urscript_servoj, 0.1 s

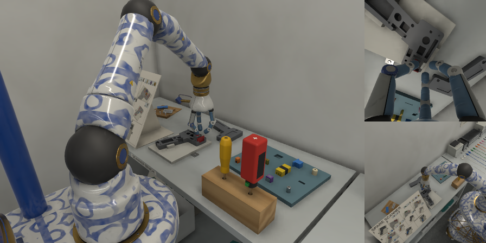R joints -37 44 -18 86 17 52 13, 543 228 856, 1 2 -100, 100 0 1, 23, tips 0 -23 146, 16 9 147, -15 9 147. Torso joints 497. Base. Camera -70 -424 1303, 57 71 -42, 77 -64 -5
servoj([-0.6390, 0.7626, -0.3097, 1.5054, 0.2965, 0.9016, 0.2285])
rq_move(214)
set_thumb([0.000, -0.023, 0.146])
set_index([0.016, 0.009, 0.147])
set_middle([-0.015, 0.009, 0.147])
set_torso([0.497])
set_base([0.000, 0.000, 0.0000])

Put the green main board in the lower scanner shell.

servoj([-0.6475, 0.7570, -0.3221, 1.5031, 0.3030, 0.9124, 0.2246])
rq_move(215)
set_index([0.015, 0.009, 0.147])
set_middle([-0.014, 0.009, 0.147])
